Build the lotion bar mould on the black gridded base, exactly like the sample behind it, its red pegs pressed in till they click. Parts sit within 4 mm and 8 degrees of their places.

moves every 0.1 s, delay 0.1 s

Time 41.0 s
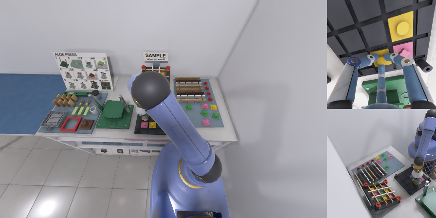C557 R466675348501600500427500431019t500484646i514508646m482511646e492553299 E501557

hold
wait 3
R501501499
R501502499500499500500
R500502499m506495497
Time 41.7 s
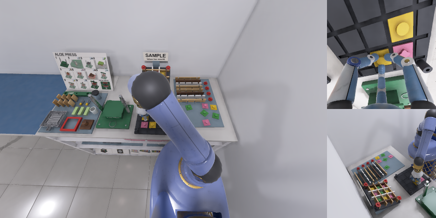C557 R466675347500600500427500431019t500484646i514508646m482511646e492553299 E501557

R500502500
hold
R500501500
hold
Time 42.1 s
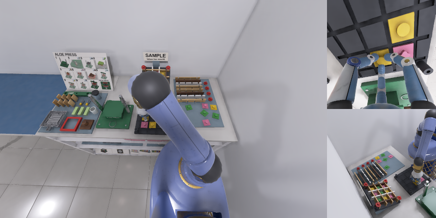C557 R466676347500600500428500431019t500484646i514508646m482511646e492553299 E501557

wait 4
Rt500502499i497499499m503497499
Rt500499500i499500500m501500500
Ri501500500m499501500
Rt500499500i502501500m499501500
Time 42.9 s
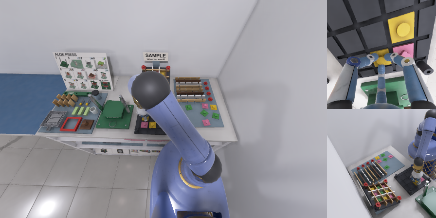C557 R466676347500600500428500431021t500482647i514508646m481511647e491553299 E501557

Rt500498500i502501500m498501500
Rt500497500i503502500m498501500
Rt500494500i505503500m496502500
Rm498501500
Ri503502500
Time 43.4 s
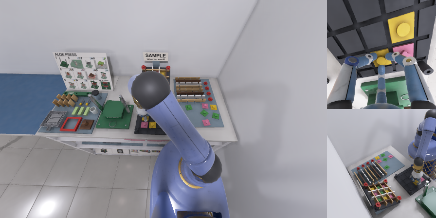C557 R466676347500600500428500431027t500480647i517510646m479512647e491553299 E501557

Ri502501500m501499500
R500496500
R501491500e501496494
R509484503e506492493
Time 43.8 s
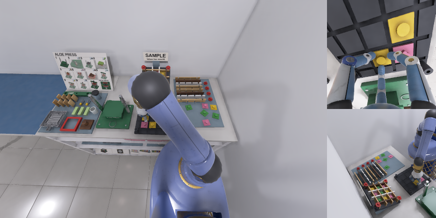C557 R466676347500600500428500431033t500475647i521512646m478513647e492553299 E501557

R521478506
R534480510
R546489513
R552496515499501500500
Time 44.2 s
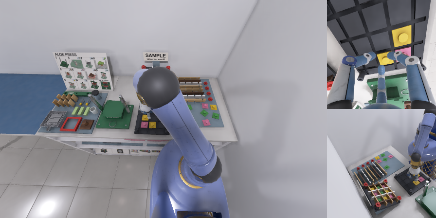C557 R474668350500600500428500431033t500475647i521512646m479512647e498548297 E501557

R553499516500502500500
R553500516500502499500e518497511
R554500515e517499512
R554500515500501500500e519499513
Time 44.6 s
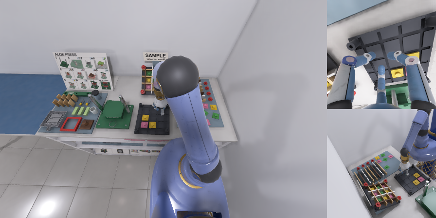C557 R494667356500600500427500432033t500475647i521512646m479512647e508545302 E501557

R554500515500502500500
R553500515500502499500
R553500515
R553500515500501499500
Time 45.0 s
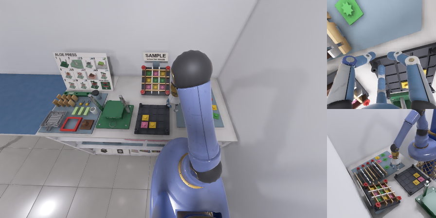C557 R520667364500600500425500434033t500475647i521512646m479512647e517546308 E501557

R553501515
R547504514e518509516
R537511510e513511516
R524514507e510510514
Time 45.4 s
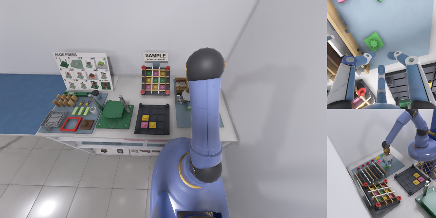C557 R542668370500600499424499434033t500475647i521512646m479512647e526548315 E501557

R512513504e505508510
R504509501
hold
hold
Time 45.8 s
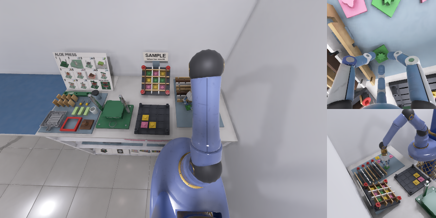C557 R549673372500600499424500435033t500475647i521512646m479512647e529552320 E501557

hold
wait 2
R500504500
R499508500
R499510500
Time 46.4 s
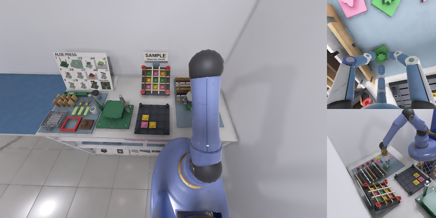C557 R549674373500600500424500435033t500475647i521512646m479512647e529552320 E501557

R499510500
R500507500
R500504500
R500502500
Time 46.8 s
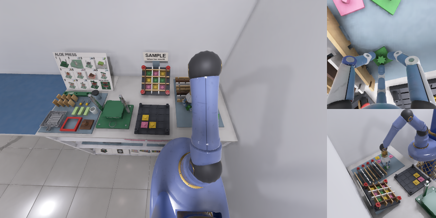C557 R549678373500600500424500435033t500475647i521512646m479512647e530554322 E501557

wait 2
Rt500503500i498499500m502499500
Rt500505500i496498500m504498500
Rt500505500i496498500m504498500
Rt500505500i496498500m504498500
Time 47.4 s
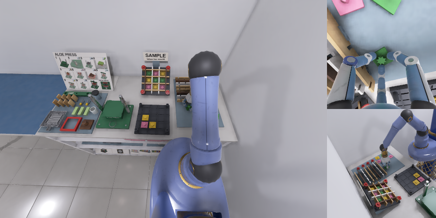C557 R549678373500600500424500435029t500478647i520511646m480512646e530555323 E501557

Rt500505500i496498500m504498500
Rt500501500i499500500m500499500
Rt500504498i496497498m504497498
Rt500505497i494496496m506496496
Rt500506497i493496497m507496497
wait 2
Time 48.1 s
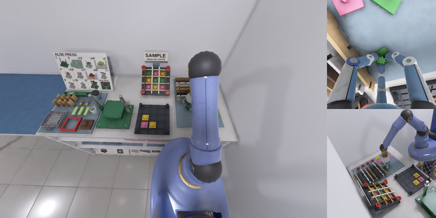C557 R549679373500600500424500435022t500482647i516510646m483510646e530555323 E501557

hold
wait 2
R500494500
R499488500
R495478499
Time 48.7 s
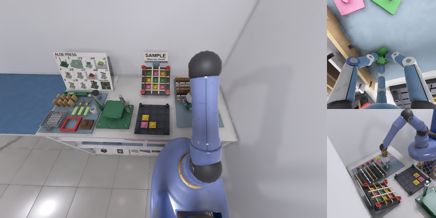C557 R549677373500600500424500435022t500482646i516510646m483510646e530554322 E501557

R488471499
R473475496500501501500
R459484495500503501500e478491484
R451493495500505500500
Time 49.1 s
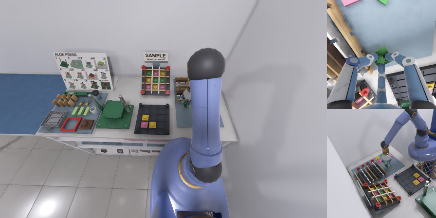C557 R540667371500600500423500436022t500482646i516510646m483510646e527548315 E501557

R448498494500505500500
R449500494499505500500
R449500494499506500500
R449500494500507500500
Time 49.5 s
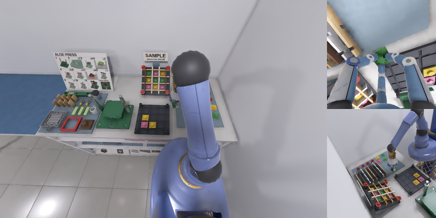C557 R521666369500600500419500441021t500482646i516510646m483510646e516547310 E501557

R449500494500507501500e476504490
R449500494500506501500e475505491
R449500494500506501500e477506491
R449499494500505501500e478507492
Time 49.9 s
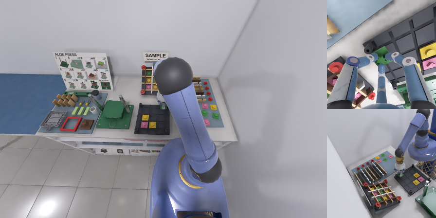C557 R496666366500600500413500450021t500482646i516510646m483510646e505549306 E501557

R450500494500505500500
R451504494
R455508494500501501500
R466514496
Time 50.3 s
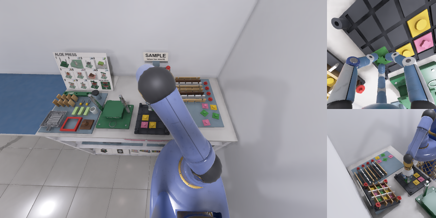C557 R477666363501600500410501456021t500482646i516510646m483510646e495553303 E501557

R479519497
R490517499
R497511500
R500506500
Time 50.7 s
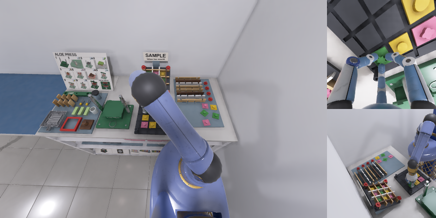C557 R466673362500600499410500456021t500482646i516510646m483510646e489558304 E501557

hold
hold
R501499500
hold
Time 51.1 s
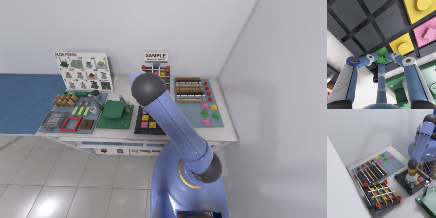C557 R466675362500600500410500456021t500482646i516510646m483510646e489559305 E501557

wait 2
R499501500
R498502500500499500500
R499502500
R500502500500499500500
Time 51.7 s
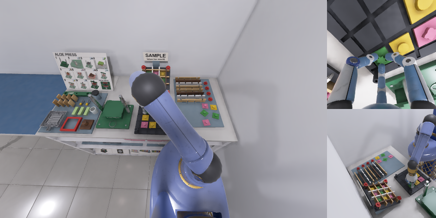C557 R466675362500600500411500455021t500482646i516510646m483510646e489559305 E501557

R500502500t500505498i494496497m507495497
R500502500
hold
hold
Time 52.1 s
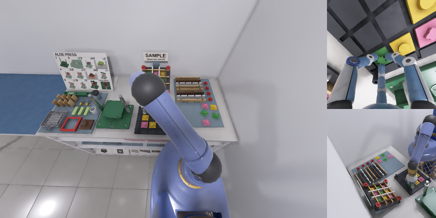C557 R465676362500600500411500455021t500482646i516510646m483510646e489560306 E501557

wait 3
Rt500503499i497498498m503498498
Rt500499500i499500500m501500500
Ri501500500m499500500
Rt500498500i501501500m499501500
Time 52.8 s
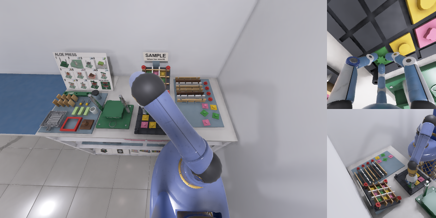C557 R465676362500600500411500455023t500481647i516510646m483510647e489560306 E501557

Rt500498500i502501500m498501500
Rt500497500i503502500m497501500
Rt500496500m497502500
Ri502501500m498501500
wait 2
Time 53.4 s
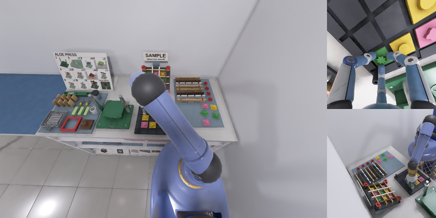C557 R465676362500600500411500455032t500476647i520512647m479512647e489560306 E501557

R501496499i501500500
R501490499e500496495
R509484500e505490493
R521478500e514483493
R536480499e521481495
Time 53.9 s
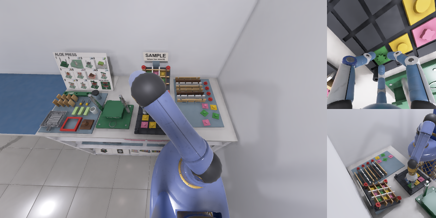C557 R467673362500600500411500454033t500475647i521512647m479512647e490558304 E501557

R548489499e524483498
R554496498e525486502
R556499498e524487503
R556499498
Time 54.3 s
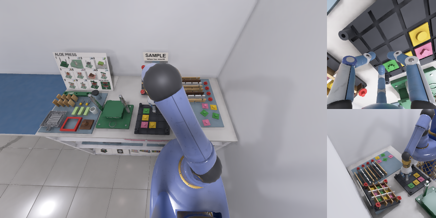C557 R486667361499600500411499455033t500475647i521512647m479512647e500550303 E501557

R556500498
R556500498
R556500498
R556500498e521496505
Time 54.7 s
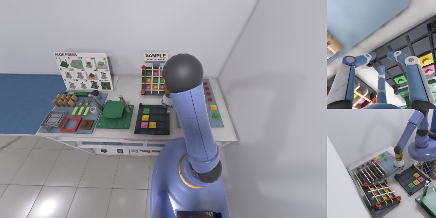C557 R510667361499600500411499454033t500475647i521512647m479512647e512545305 E501557

R556499499
R556499498500501499500
R556500498
R555500498
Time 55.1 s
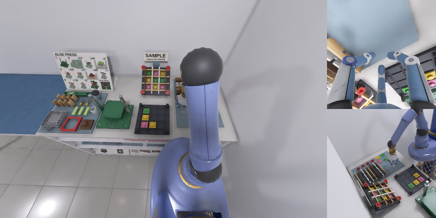C557 R535667360499600500411499455033t500475647i521512647m479512647e522544307 E501557

R555500498e521503509
R556500498
R555501498
R549505498500500499500
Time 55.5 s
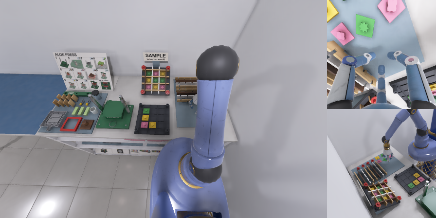C557 R556667360499600500411499455033t500475647i521512647m479512647e533545311 E501557

R539511498
R525514499e520508509
R512513499e516506506
R504508499e508503503
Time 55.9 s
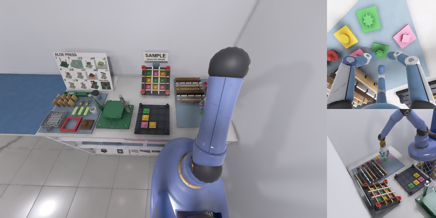C557 R576671359500600500411499455033t500475647i521512647m479512647e543548316 E501557

R500504500
R500501500
hold
hold
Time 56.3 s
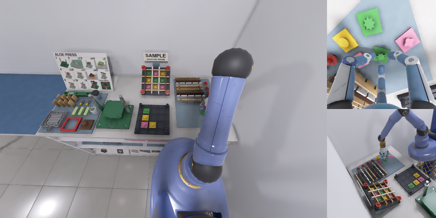C557 R577674359500600500411500455033t500475647i521512647m479512647e546549317 E501557

hold
R500503501
R499507501
R499510501e507504504
R500510500500501500500e509504503
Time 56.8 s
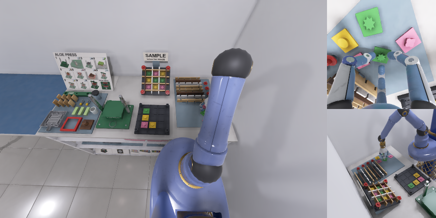C557 R577675359500600500411500455033t500475647i521512647m479512647e546550318 E501557

R501508500
R499505501
hold
R500500500
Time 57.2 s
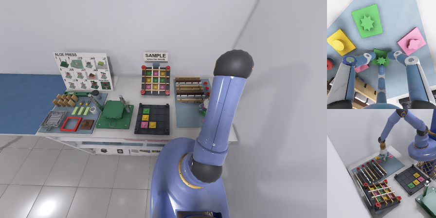C557 R577678360500600500410500456033t500475647i521512647m479512647e548552319 E501557

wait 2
Rt500506500i496498500m504498500
hold
Rt500506500i496498500m504497500
Rt500506500i496498500m504497500
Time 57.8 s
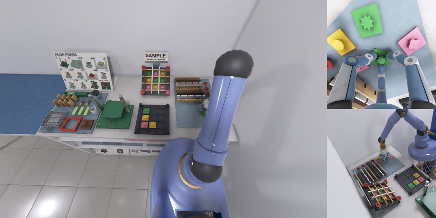C557 R577679360500600500410500456026t500480647i519511647m481511647e548552319 E501557

Rt500501500i496498500m500499500
Rt500502499i498499499m502498499
Rt500506497i494497497m507496497
hold
Ri494497497m507496497
hold
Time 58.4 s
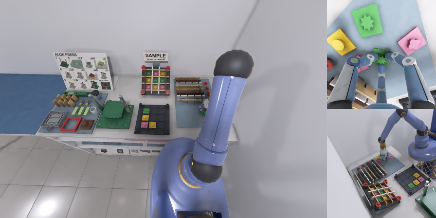C557 R577679360500600500410500456022t500482647i516509647m483510647e548552319 E501557

hold
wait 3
R499494500
R496487499
R485481497
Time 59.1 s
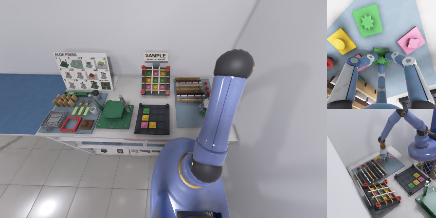C557 R577677360500600500410500456021t500482647i516509646m483510647e548551318 E501557

R472480497500501500500
R459486496500505500500
R450493494500509500500
R447498494499512501500
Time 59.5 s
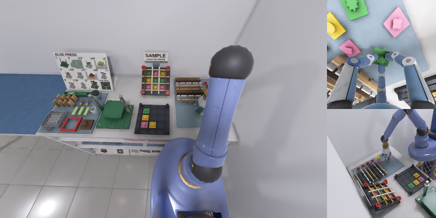C557 R563670358500600501408501460021t500482647i516509646m483510647e541545312 E501557

R446500494499515501500
R446500494500517501500e469497490
R445499493500518500500
R445500493500519500500
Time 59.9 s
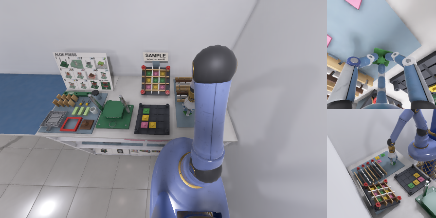C557 R542670355500600500402500479021t500482647i516509646m483510647e528543307 E501557

R446500494500519501500
R446500494500518501500
R446500494500518501500
R446500493500516501500
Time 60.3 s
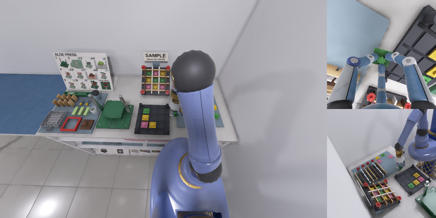C557 R515670352501600500401501511021t500482647i516509646m483510647e515543302 E501557

R446499493500514501500e471505488
R446500494500510501500e472507488
R448502494500506501500e475508491
R457505495e480509495
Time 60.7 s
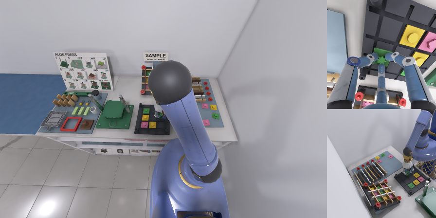C557 R492670348501600500404501529021t500482647i516509646m483510647e503545297 E501557

R467509496
R481511497
R492509499
R498506500
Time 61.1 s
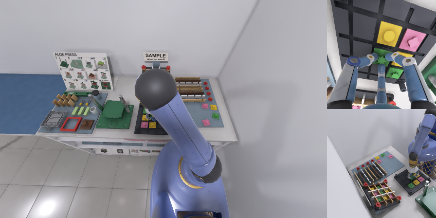C557 R480674347500600500405501530021t500482647i516509646m483510647e495549296 E501557

hold
hold
Ri495497498m506495497
hold
hold
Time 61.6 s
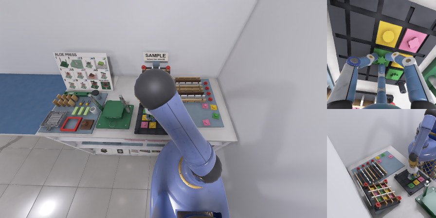C557 R480675347500600500405500530021t500482647i516509646m483510647e494550297 E501557

hold
R500500500500499500500
R500502500
R500502500500499500500
R500502500
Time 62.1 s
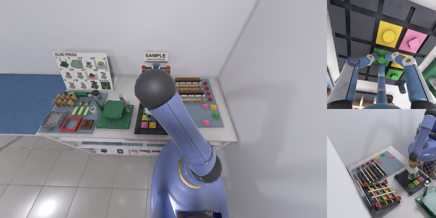C557 R480675347500600500404500529021t500482647i516509646m483510647e494550297 E501557

R500502500
hold
hold
hold
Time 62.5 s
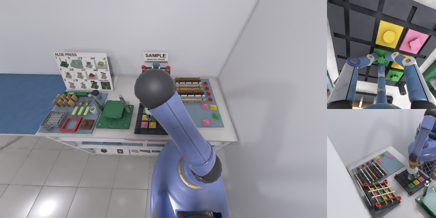C557 R480676347500600500404500529021t500482647i516509646m483510647e494551298 E501557

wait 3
Rt500503499i498498499m504498498
Rt500501500i499500500m501500500
Rt500499500i501501500m499500500
Rt500498500i501501500m498500500
Rt500498500i502501500m498501500
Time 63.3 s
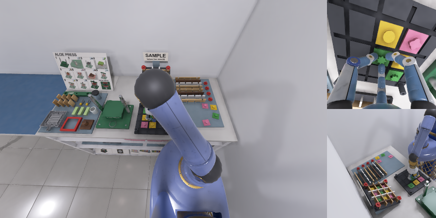C557 R480676347500600500404500529024t500481647i517510647m481511647e494551298 E501557

Rt500497500i503501500m498501500
Rt500495500i503502500m497502500
Rm499501500
Ri502501500
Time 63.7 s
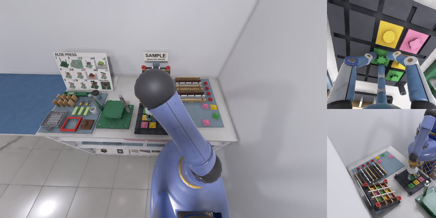C557 R480676347500600500404500529031t500477647i520511647m479512647e494551298 E501557

Rt500500499
R501497500
R501491499
R508484499
R521478498
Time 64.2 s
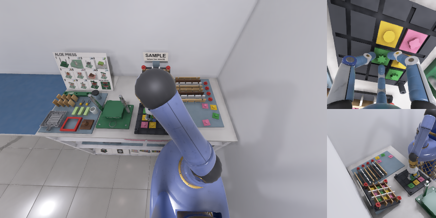C557 R480674347500600500404500528033t500476646i521512647m479512647e495550297 E501557

R535481497
R546489496
R552496496e523489500
R555499496500499499500e522492501
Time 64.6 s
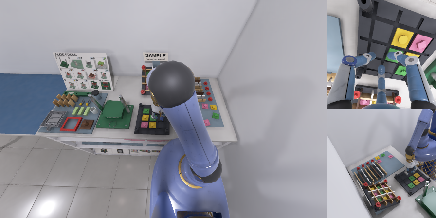C557 R494667346499600500404499528033t500476646i521512647m479512647e505543294 E501557

R555500495e523493503
R555500495499499499500e523494504
R555500495e522495505
R555500495500499499500e522496505
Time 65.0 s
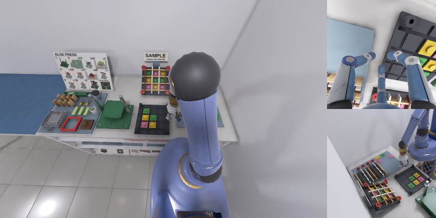C557 R514667344499600500404499527033t500476646i521512647m479512647e516539295 E501557

R555500495e522498506
R554500495500499499500e521499507
R554500495e521501508
R555500495e521502509
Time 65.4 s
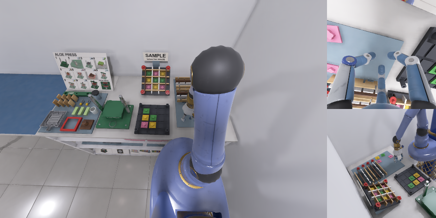C557 R541667342499600500403499526033t500476646i521512647m479512647e526538297 E501557

R555500496
R554501496499499499500
R547505496
R537512496500500499500
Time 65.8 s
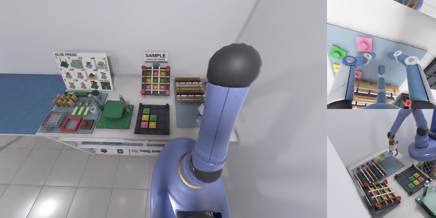C557 R565667340499600500403499525033t500476646i521512647m479512647e536539302 E501557

R524514497
R512513499
R504508500
R501503500
